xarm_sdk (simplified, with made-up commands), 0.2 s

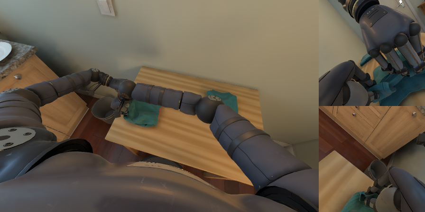R 354 264 843, 0 -19 -98, 1 98 -19, 0, tips 15 38 124, 21 51 126, 6 51 126, -13 47 121, -28 49 109. L 466 264 843, 0 -49 -87, 0 87 -49, 0, tips 16 -38 125, 22 -53 127, 4 -53 127, -12 -47 122, -28 -49 110. Camera 115 15 1431, 48 11 -87, 22 -98 0
right.set_servo_cartesian([353.9, 264.2, 843.3, -169.3, -0.1, 179.4])
right.set_gripper_position(0)
right.move_thumb(15.4, 38.2, 124.4)
right.move_index(21.3, 50.6, 125.8)
right.move_middle(5.6, 51.2, 126.0)
right.move_ring(-12.9, 47.3, 121.2)
right.move_little(-27.6, 48.8, 109.0)
left.set_servo_cartesian([465.5, 264.0, 842.8, -150.6, 0.1, 179.9])
left.set_gripper_position(0)
left.move_thumb(16.1, -38.2, 125.1)
left.move_index(22.4, -53.2, 126.5)
left.move_middle(4.2, -52.6, 126.9)
left.move_ring(-12.4, -46.9, 121.8)
left.move_little(-27.9, -49.3, 109.5)

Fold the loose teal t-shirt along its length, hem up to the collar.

right.set_servo_cartesian([354.5, 266.8, 829.1, -170.3, -0.3, 179.4])
right.move_thumb(20.6, 79.4, 100.7)
right.move_index(18.3, 25.7, 112.6)
right.move_middle(4.8, 38.6, 119.2)
right.move_little(-27.5, 49.5, 109.0)
left.set_servo_cartesian([466.0, 267.3, 828.6, -150.5, 0.1, 180.0])
left.move_thumb(21.0, -81.4, 99.9)
left.move_index(17.6, -25.1, 112.2)
left.move_middle(5.1, -37.5, 118.8)
left.move_ring(-12.4, -47.5, 121.8)
left.move_little(-27.8, -49.9, 109.4)
